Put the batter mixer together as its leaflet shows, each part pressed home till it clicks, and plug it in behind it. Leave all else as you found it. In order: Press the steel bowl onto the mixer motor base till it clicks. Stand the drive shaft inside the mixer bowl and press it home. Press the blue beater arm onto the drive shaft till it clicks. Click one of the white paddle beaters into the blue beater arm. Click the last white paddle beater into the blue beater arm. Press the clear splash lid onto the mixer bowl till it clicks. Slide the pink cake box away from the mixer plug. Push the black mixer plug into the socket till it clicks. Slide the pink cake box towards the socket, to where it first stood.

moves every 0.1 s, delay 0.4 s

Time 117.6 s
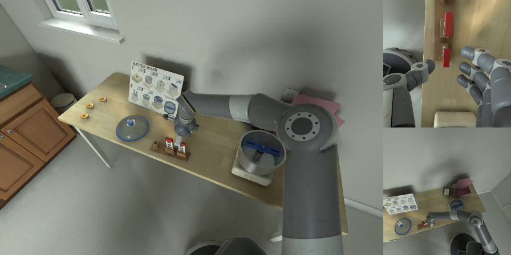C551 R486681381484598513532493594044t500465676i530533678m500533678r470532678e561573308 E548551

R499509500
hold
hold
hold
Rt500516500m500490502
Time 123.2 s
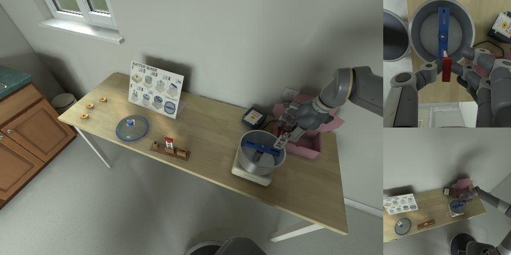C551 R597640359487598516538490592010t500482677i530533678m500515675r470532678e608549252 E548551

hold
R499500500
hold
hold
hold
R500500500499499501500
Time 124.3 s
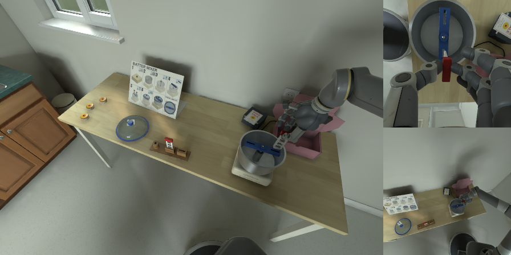C551 R597641359487598515538491592010t500482677i530532678m500515675r470532678e608549252 E548551

R500513500
R501515500
R500520500
R500526500
R500531500e510513505
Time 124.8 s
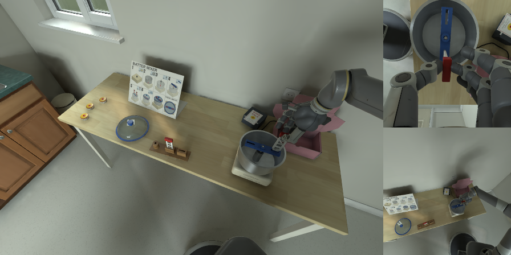C551 R597644359485598512537494593010t500482677i530533678m500515675r470532678e609551254 E548551

R500532500
R500532499
R500529500
R500523500
R500516500
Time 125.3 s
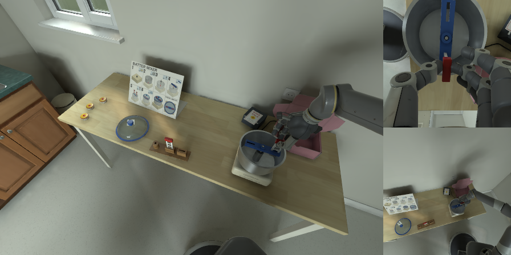C551 R597657359485598512537494593010t500482677i530533678m500515675r470532678e613556257 E548551

R500508499
hold
hold
R499499500
hold
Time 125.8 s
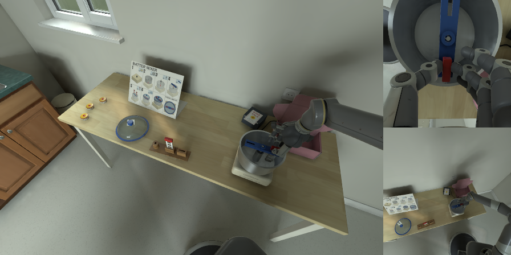C551 R597670359485598512537494593010t500482677i530533678m500515675r470532678e616561261 E548551

hold
Rt500500499m500489496
Rt500499500m500499500
Rt500499500i500502500m500501500r500502500
R500498499t500499500i500503500m500503500r500503500
R500491499t500497500i500505500m500504500r500505500
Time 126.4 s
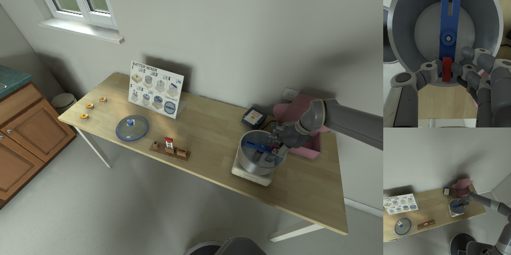C551 R597670359485598512537494593010t500482677i530533678m500515675r470532678e616561261 E548551

R499484499t500489499i500508500m500509501r500508500
R494482493496500496500t500485499m500513502r500507500e489487499
R489485486493499492500t500488499i500502500r500503500
R487493486493499492500i500498500m500508502r500499500
R490503489494500494500i500495500r500496500
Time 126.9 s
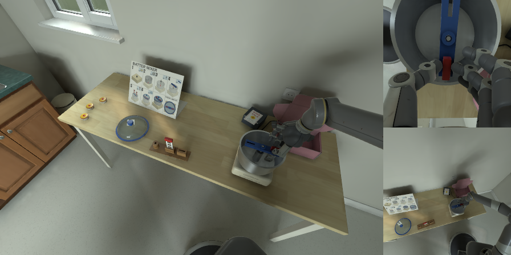C551 R597668359485598512537494593017t500478677i530536678m500519675r470535678e615561260 E548551

R495509493496500497500t500499500i500493500r500494501
R498512497r500494501
R499511499m500501500
R499513497499500500500r500497501
R499517497r500497501
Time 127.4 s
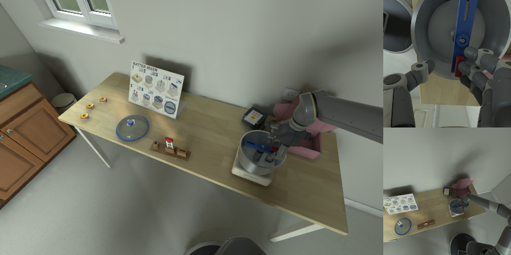C551 R593664352496600502536499593043t500465676i530537678m500531678r470538678e608553262 E548551

R498519497m500502501r500496501
R498519496m500503502
Rm500504502
Rm500505503
Rr500496503
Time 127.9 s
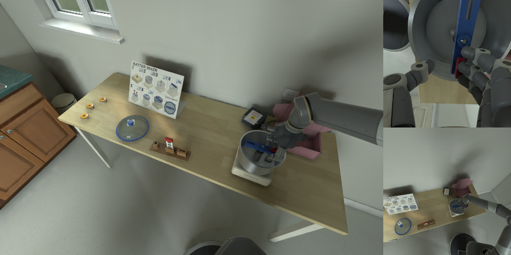C551 R593667353500600504536496593042t500465676i530533678m500530677r470534677e607553264 E548551

R499516496m500506503
R499509496
R499499496m500507504
R498485498e503501497
R494472500m500501500r500494501e499495494
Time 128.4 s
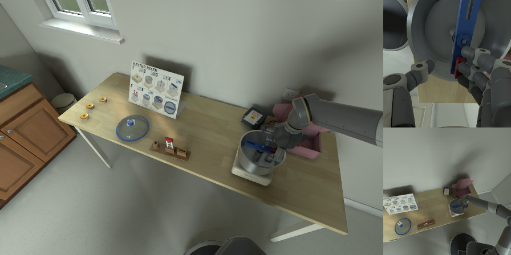C551 R593667353501600506535494593042t500465676i530533678m500530677r470534677e606552264 E548551

R481469504499500503500m500497498r500500499
R467478508500500502500m500496498r500502499
R457490513501499502500
R453499514r500502499
R451503513501500502500e490504519
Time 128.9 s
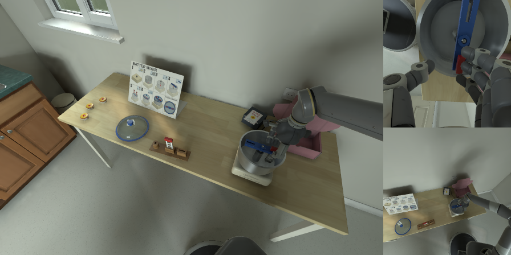C551 R590658352497600502536499593048t500465676i530533678m500536680r470530680e605551261 E548551

R450504513502500502500e490505519
R451504512502499502500e488504520
R451502512e486504520
R451502513502499502500
R451503513
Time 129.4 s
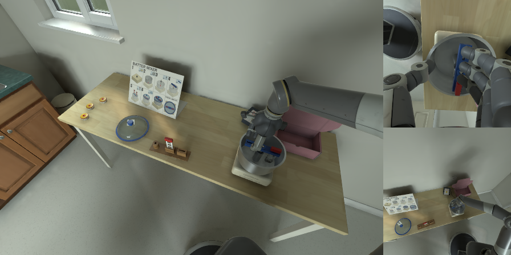C551 R562655359494600504535498594045t500465676i530533678m500533678r470532678e597550270 E548551

R451503513502500502500
R451503513502500502500
R452503513502499502500e481510521
R451503513502499502500e480511521
R451503513503500502500e478510521
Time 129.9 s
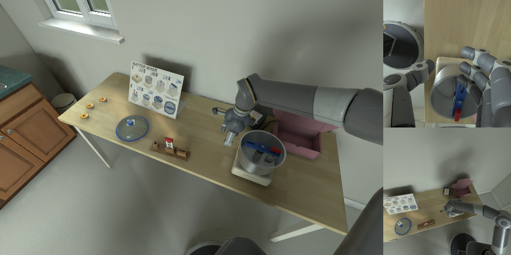C551 R538657366492599506534497594045t500465676i530533678m500533678r470532678e589552279 E548551

R451503513e476510520
R451503512502499501500
R451503513502499502500
R451502513502499502500
R452503513502500502500
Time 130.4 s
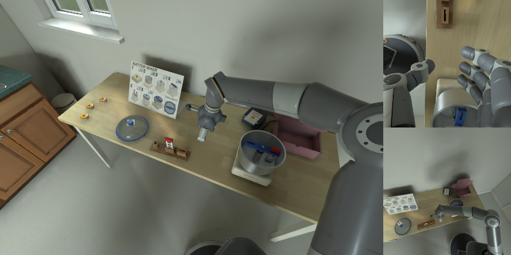C551 R511658373489599509534495594045t500465676i530533678m500533678r470532678e577557292 E548551

R453506512503500502500e471517516
R456511512e472520516
R465520511502499501500
R476527510
R487526506501500501500
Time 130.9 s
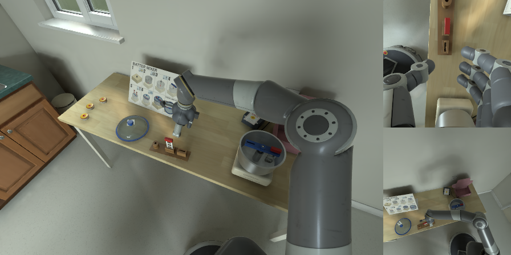C551 R483660381486598511533494594045t500465676i530533678m500533678r470532678e560564302 E548551

R494519503
R499509501
hold
R501500500
hold
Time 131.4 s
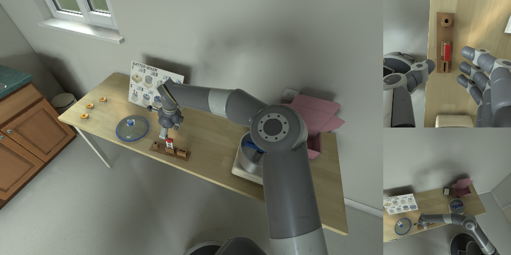C551 R469672385485598513532493594045t500465676i530533678m500533678r470532678e548576310 E548551

R500501500
R499507501
R498515502
R497523504
R497528504
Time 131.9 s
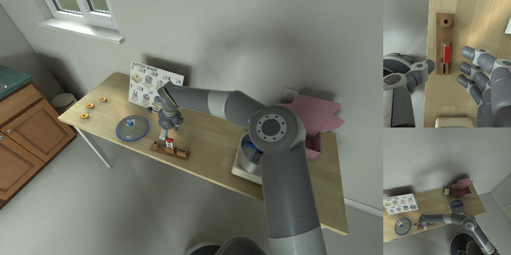C551 R469673386484598513532492594045t500465676i530533678m500533678r470532678e547577311 E548551

R497528504500499500500
R497525503
R496520502e498515505
R497516502
R499508502
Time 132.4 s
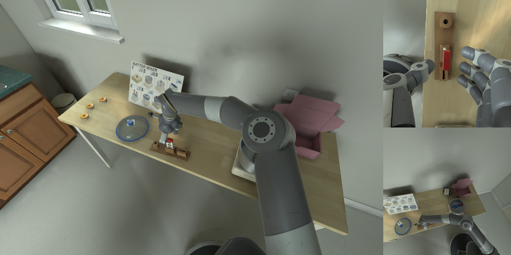C551 R467684387485598513532492594045t500465676i530533678m500533678r470532678e545582313 E548551

R500502500
hold
hold
hold
hold
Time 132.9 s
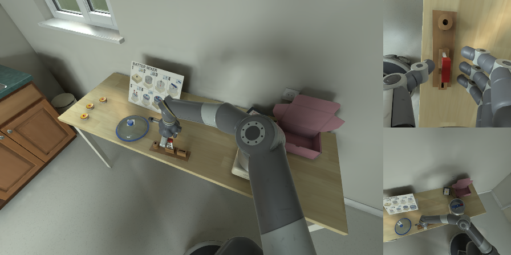C551 R466693389485598513531492595045t500465676i530533678m500533678r470532678e543590315 E548551

Rt500516500m500489502
Rm500480495
Rm500479494
Rm500479492
Rm500483494
Rt500505499m500482493
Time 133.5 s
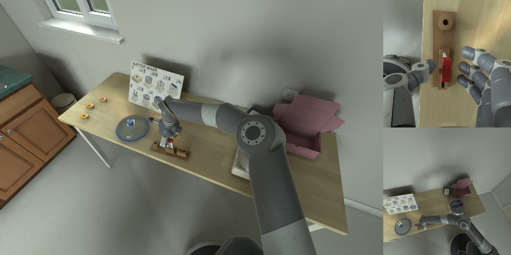C551 R466693389484598513531492595035t500470676i530533678m500529680r470532678e543590316 E548551

Rt500509497m500481490
Rt500513496m500481490
Rt500517494
Rt500521492
Rt500524491
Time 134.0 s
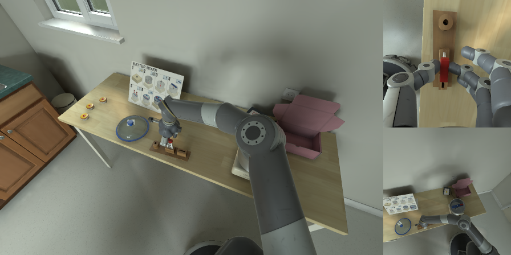C551 R466693388484598513531492595011t500477677i530533678m500511674r470532678e543590316 E548551

hold
R500498500
R500491500
R500481500
R501470500
R501462499
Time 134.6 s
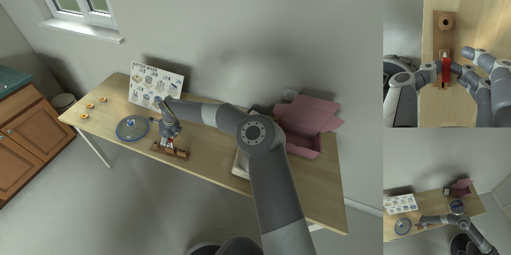C551 R466693388484598513531492595010t500481676i530533678m500514675r470532678e543590316 E548551

R501457500
R500457500
R500457500500500500500e502484492
R501457499
R505457499
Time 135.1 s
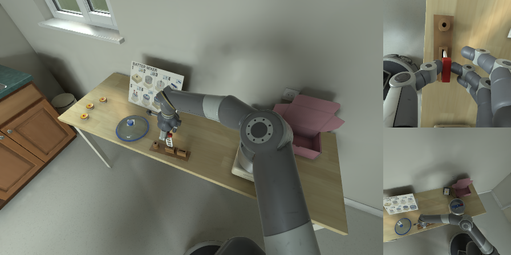C551 R466678388484598513531492595010t500481676i530533678m500514675r470532678e544583313 E548551

R508457498
R516459496
R524462496
R532468494499501500500e523481487
R539474493e529482485
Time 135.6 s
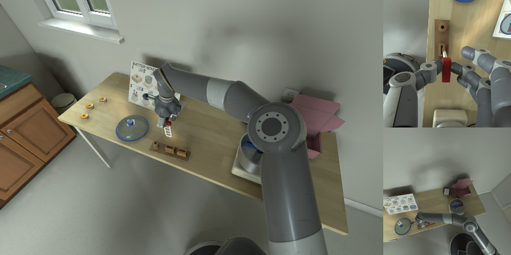C551 R468652388484598514531492595010t500481676i530533678m500514675r470532678e545570307 E548551

R545483492e532483483
R548490491500501500500
R549495491
R550498491499501500500
R551500491
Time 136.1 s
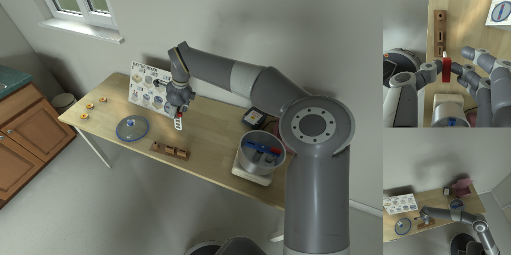C551 R484637385484598514532492594010t500481676i530533678m500514675r470532678e555561300 E548551

R551500491499501500500e531493481
R551500491
R551500491499501500500
R550500491
R550500491500501500500
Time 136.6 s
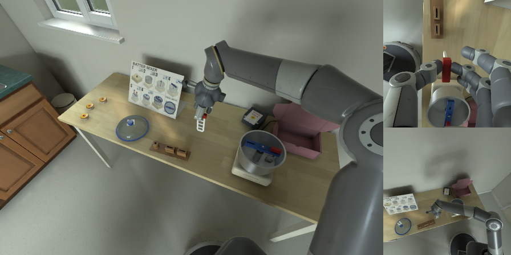C551 R511635380484598514534492594010t500481676i530533678m500514675r470532678e573552289 E548551

R551500491e523498480
R551500491499501500500
R551501491
R550500491499501500500
R546503491
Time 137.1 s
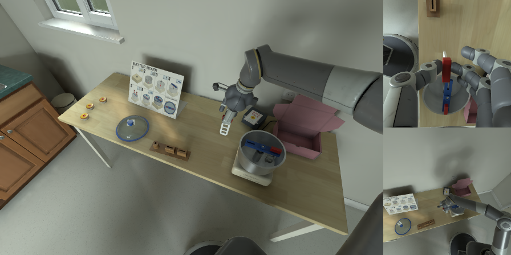C551 R539635376484598515536492593010t500481676i530533678m500514675r470532678e587549277 E548551

R539506492500501500500e516504488
R524512496
R510515499
R502510500
R500503500
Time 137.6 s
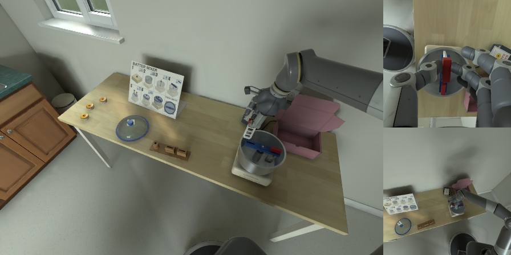C551 R566636371484598514537493593010t500481676i530533678m500514675r470532678e597549267 E548551

hold
hold
R499501501499502499500
R500502501499503498500
R500505501500502499500
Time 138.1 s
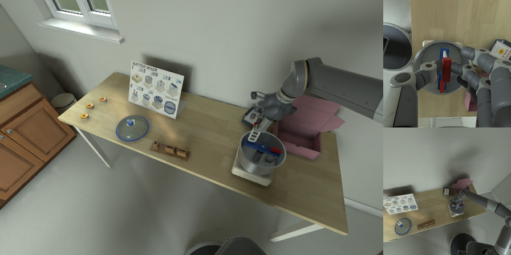C551 R571640370484598514538493592010t500481676i530533678m500514675r470532678e601551266 E548551

R500509500500501500500
R501513499
R500516500
R499520500
R500525500
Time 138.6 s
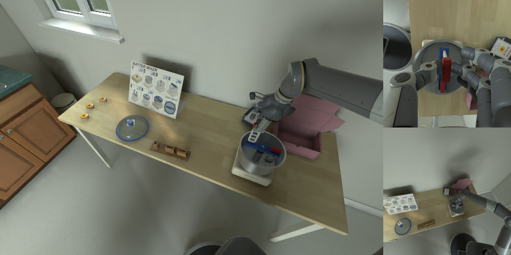C551 R571642370486598514540493591010t500481676i530533678m500514675r470532678e600550267 E548551

R501531500e509513508
R500533500
R500532499
R500529499
R500523500
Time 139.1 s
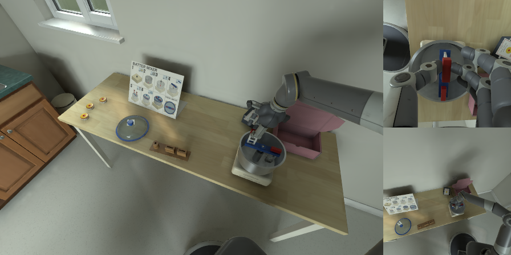C551 R571654370486598513540494591010t500481676i530533678m500514675r470532678e602554270 E548551

R500516500
R500508499
R500502499
hold
hold
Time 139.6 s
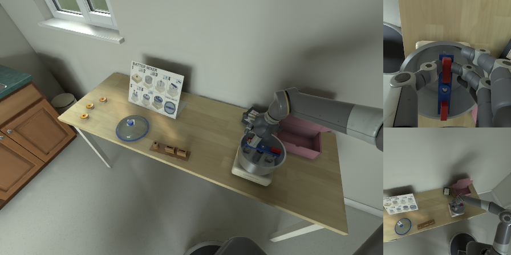C551 R571669370485598513540494591010t500481676i530533678m500514675r470532678e605560274 E548551

Rt500499500m500488496
Rt500500499m500499500
Rt500499500i500502500m500501500r500502500
R500498499t500499499i500503500m500503500r500503500
R500491500t500498500i500505500m500504500r500505500
R499484499499500499500t500489499i500508500m500510501r500508500
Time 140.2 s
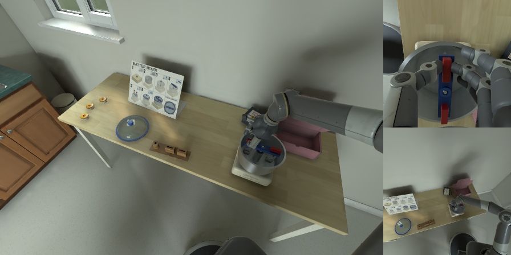C551 R571671370486598514540493591010t500481676i530533678m500515675r470532678e606561275 E548551

R494481492496500496500t500486500i500506500m500513502r500506500e489489499
R488484486493500493500i500502500m500512502r500502500
R487493486492500493500t500493500i500497500r500498500
R489503489493499494500i500494500m500504501r500495500
R494510493i500493500r500493500
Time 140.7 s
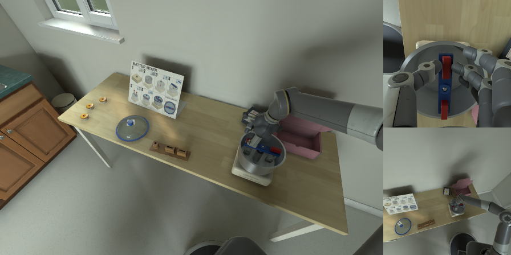C551 R571667370486598513540494591020t500477676i530537678m500520676r470537678e604559274 E548551

R498511497498500499500
R500511498
R500514498
R499517497m500502501r500497501
R499519496
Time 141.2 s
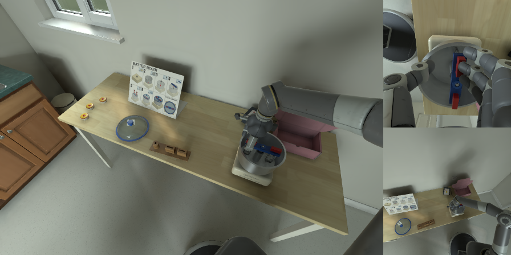C551 R565665364496600502539499592043t500465676i530536678m500532678r470536678e597555277 E548551

R500519495m500503502
Rm500504503r500497503
R500518496
Rm500505503r500496503
R500517496
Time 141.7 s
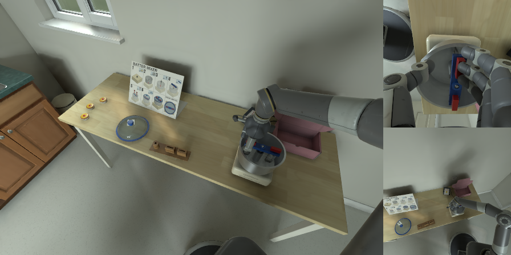C551 R565667365500600504539496592042t500465676i530533678m500530677r470534676e595555279 E548551

R500509496m500506503r500496503
R500499496m500507503r500496503
R501484498
R500470498m500501500e502494491
R500468499m500497499r500500499e500492491
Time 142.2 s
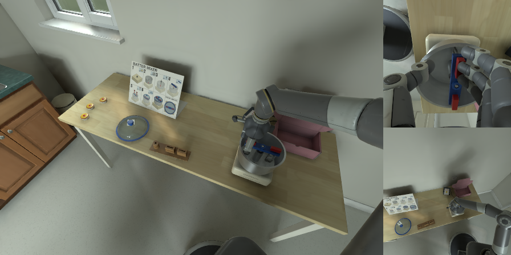C551 R565666365501600505539495592042t500465676i530533678m500531677r470534677e595554278 E548551

R500477500m500496498r500502498e499493494
R500490501e499497498
R500497501r500502499
hold
R500500499
